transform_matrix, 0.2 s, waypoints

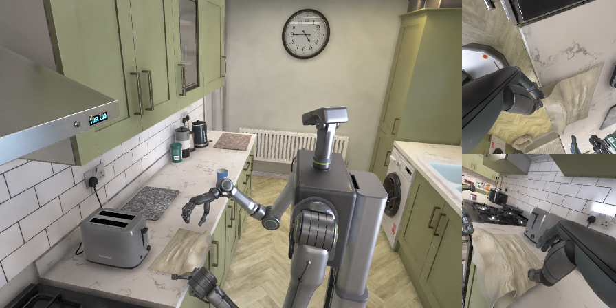R 598 -118 995, 18 52 -83, 69 53 48, 54, tips 18 20 148, 25 92 149, 5 91 149, -15 93 144, -33 95 130. L 504 134 941, 34 -93 -14, -4 -16 99, 0, tips 16 -58 146, 26 -63 150, 3 -56 148, -15 -57 145, -33 -60 130. Camera 172 999 1828, 20 -91 -37, -97 -22 2
right matrix: -0.696 0.695 0.181 0.598 0.667 0.532 0.521 -0.118 0.265 0.483 -0.834 0.995; gripper: 0.054; thumb: 0.018 0.020 0.148; index: 0.025 0.092 0.149; middle: 0.005 0.091 0.149; ring: -0.015 0.093 0.144; little: -0.033 0.095 0.130
left matrix: 0.941 -0.038 0.335 0.504 0.326 -0.160 -0.932 0.134 0.089 0.986 -0.138 0.941; gripper: 0.000; thumb: 0.016 -0.058 0.146; index: 0.026 -0.063 0.150; middle: 0.003 -0.056 0.148; ring: -0.015 -0.057 0.145; little: -0.033 -0.060 0.130

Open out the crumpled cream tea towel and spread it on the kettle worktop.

right matrix: -0.819 0.558 0.130 0.610 0.568 0.762 0.310 -0.092 0.074 0.328 -0.942 0.987; thumb: 0.018 0.019 0.148
left matrix: 0.945 -0.041 0.324 0.504 0.314 -0.152 -0.937 0.134 0.087 0.988 -0.131 0.941; thumb: 0.024 -0.100 0.120; index: 0.022 -0.035 0.136; middle: 0.007 -0.044 0.141; ring: -0.015 -0.058 0.145; little: -0.033 -0.061 0.130
